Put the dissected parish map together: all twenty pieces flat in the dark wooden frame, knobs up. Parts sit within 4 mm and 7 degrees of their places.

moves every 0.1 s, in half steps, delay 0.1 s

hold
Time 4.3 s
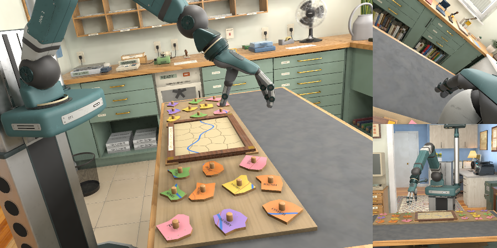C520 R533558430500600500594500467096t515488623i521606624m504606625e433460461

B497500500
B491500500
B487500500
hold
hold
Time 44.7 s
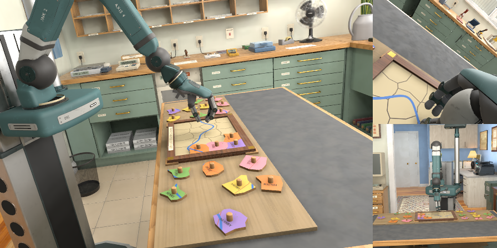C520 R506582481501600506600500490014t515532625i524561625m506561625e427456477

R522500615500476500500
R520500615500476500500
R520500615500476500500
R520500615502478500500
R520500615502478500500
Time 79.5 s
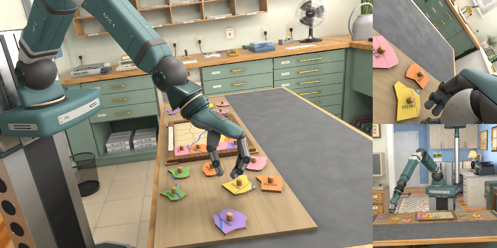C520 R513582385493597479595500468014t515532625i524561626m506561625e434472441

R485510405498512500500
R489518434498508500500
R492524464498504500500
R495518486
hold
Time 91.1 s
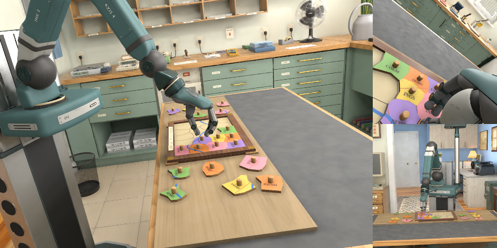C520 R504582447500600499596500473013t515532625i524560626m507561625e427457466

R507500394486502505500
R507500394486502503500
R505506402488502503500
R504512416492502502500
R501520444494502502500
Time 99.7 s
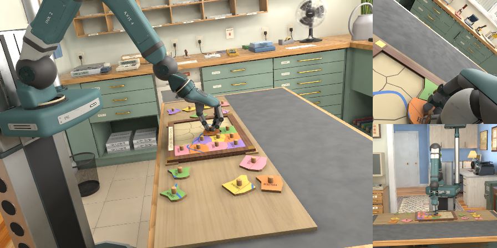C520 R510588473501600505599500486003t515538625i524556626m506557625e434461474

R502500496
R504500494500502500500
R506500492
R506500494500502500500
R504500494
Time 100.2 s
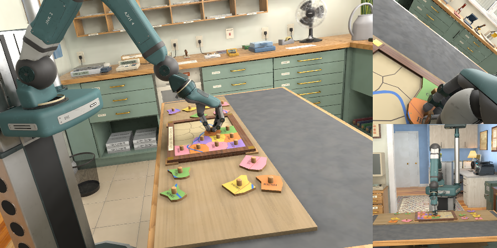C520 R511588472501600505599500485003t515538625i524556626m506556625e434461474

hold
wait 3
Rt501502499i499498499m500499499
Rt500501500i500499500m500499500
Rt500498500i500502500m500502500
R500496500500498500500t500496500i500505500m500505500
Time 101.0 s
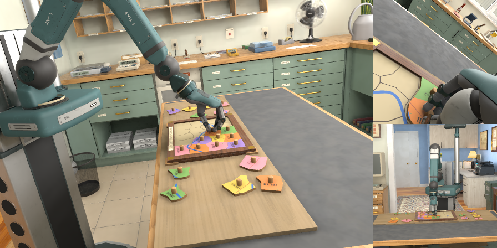C520 R512588471501600505599500484005t515537625i524556626m506557625e435462474

R500480504t500495500i500505500m500506500
R501464514500498500500i500504500m500503500
R500464548502492500500t500498500
R500478582504488500500
R501492604506486500500
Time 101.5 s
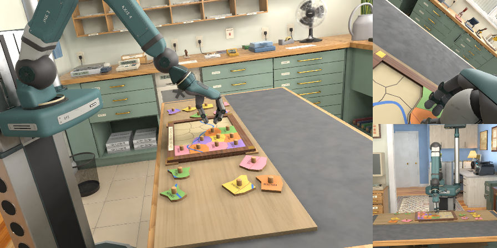C520 R512582478501600506599500488015t515532625i524562626m506562625e431459475

R502498610508486500500i500499499
R502500614510488500500
R502500616510488500500
R502500616510488500500
R502500616510490500500
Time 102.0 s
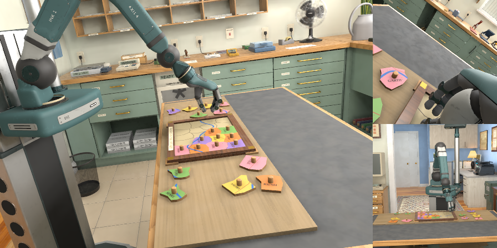C520 R512582506500599512600500500014t515532625i524561625m506562625e431459486

R500500616510490500500
R500500616510490500500
R500500616510490500500
R502500616510490500500
R501504608508488500500
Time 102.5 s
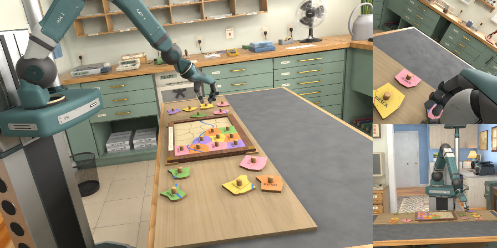C520 R512582535498598521600500509014t515532625i524561625m506562625e432462497

R501510594506490500500
R499518564504494500500
R498524534502496500500
R499516514
hold
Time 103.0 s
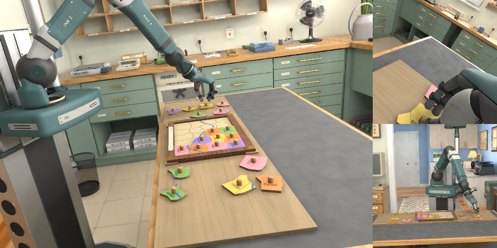C520 R511586552496597524599500516014t515532625i524561625m506562625e435467506

hold
R498500500
R498502500
R500510500
R500518500t500506499i500496500m500496500
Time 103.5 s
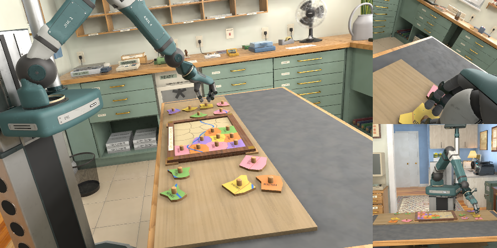C520 R511586552496597524599500516014t515532625i524561625m506562625e435468506

R500522500
R500520500t500505500i499496500m500495500
R500512498t500503500i499496500m500495500
Rt500499500i499500500m501500500
R498502498t501503498i500499499m500500499
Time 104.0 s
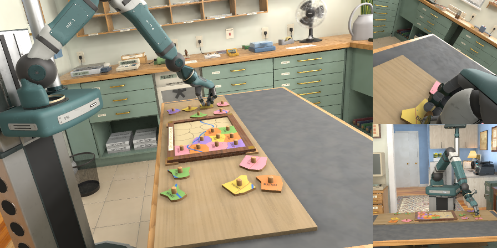C520 R511590552497597524599500516005t515536625i524557626m506556625e437470507

hold
Rt500504499
R500498500
R500478500
R500458496
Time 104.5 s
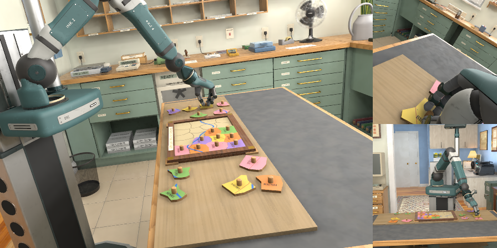C520 R511590552496597524599500516005t515537624i524557625m506557624e437470507

R503444472496502500500
R507444444494502500500
R512460417488500499500
R513482403484498499500
R515496395480496497500
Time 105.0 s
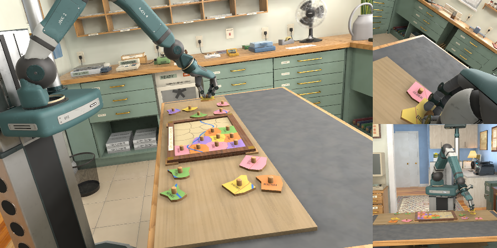C520 R513578539497598518599500515005t515537624i524557625m506557625e432463500

R515500391478492497500
R517500391478490495500
R517498391478490495500
R514500389478492497500
R514500389480494497500
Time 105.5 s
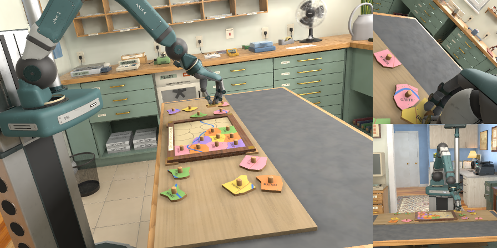C520 R518578512501600499597500522005t515537624i524557625m506557625e432460491

R513506397484498497500
R512510411488500497500
R509518437492502498500
R504522466
R501518484
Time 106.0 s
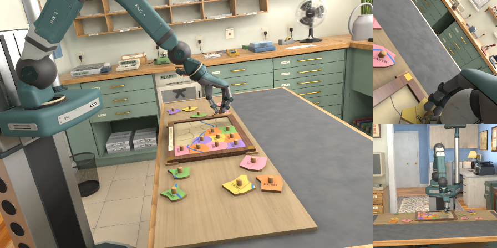C520 R521581491503599488597500523005t515537624i524557625m506557625e434461483

hold
hold
hold
R502500496504508500500
R502502494508512502500
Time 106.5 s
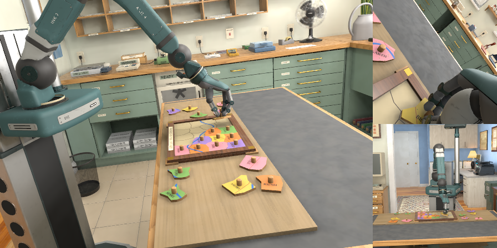C520 R521583490503599488597500523005t515537624i524557625m506557625e436462482

R502506494506510502500
R500510498
R500514500
R500514498
R500512496
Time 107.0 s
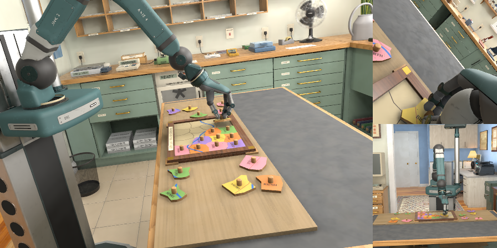C520 R521585489501600491599500517005t515537624i524557625m506557625e437463482

R500512494500502500500
R500512494
R502510496
R502508498
R500504498
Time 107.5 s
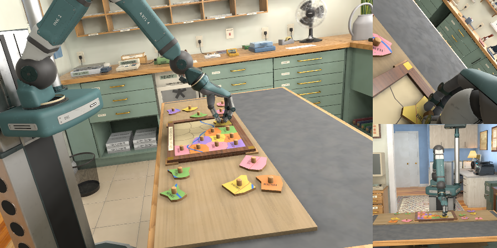C520 R521588488501600491599500516004t515537624i524557625m506557625e439465481

R502502496
R504500494500502500500
R504500492
R504500494
R502500496
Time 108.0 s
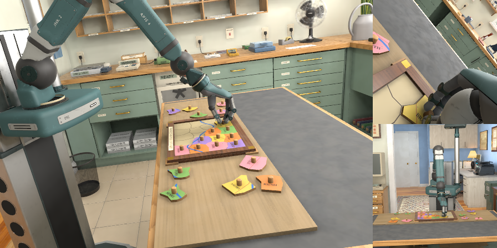C520 R522588487501600491599500515005t515537624i524557625m506557625e439466481

R502500498
hold
hold
R500500500502502500500t500502500
Rt500501500i500499500
Rt500499500i500501500m500501500
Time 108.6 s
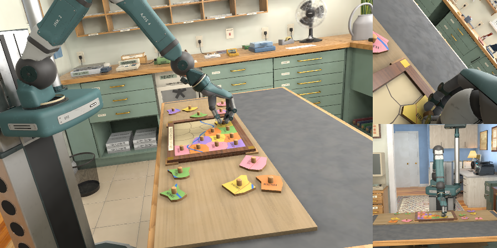C520 R522588486501600492599500515005t515537624i524557625m506557625e440466481

R500496500t500497500i500503500m500503500
R500480502
R503464512
R506464544504496500500t500498500
R510476578506492500500i500501500
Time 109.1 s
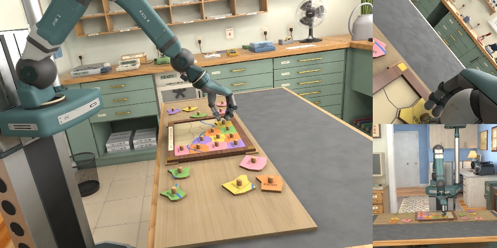C520 R522585487501600492599500515010t515534624i524560625m506560625e438464481

R513490597508492502500m500501500
R513498605510496503500
R513500609514498503500
R512500612514500501500
R512500612514500501500
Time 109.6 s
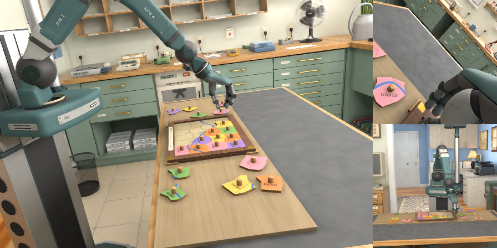C520 R525581511499600500598501519013t515533624i524561625m506561625e438465490

R511500610514500501500
R513500609514500501500
R511502610512498501500
R511506602510496501500
R510510590508496500500
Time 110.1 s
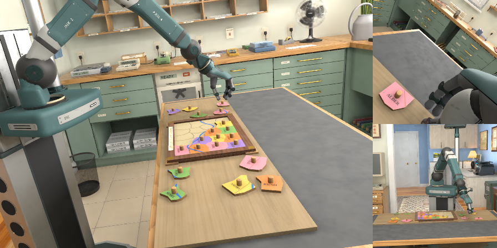C520 R528582539497599512598500520013t515533624i524561625m506561625e440471501

R505518560
R502524532502498500500
R501516512
hold
R498500500
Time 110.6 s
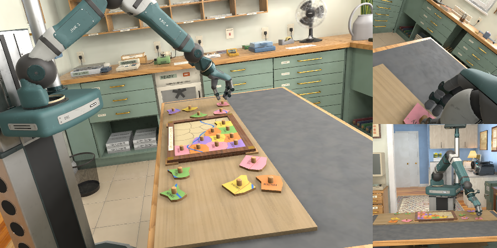C520 R529586553496599515597500522013t515533624i524561625m506561625e443477507

hold
R500502500
R500510500
R498518500t501505500i500496500m500496500
R498522500
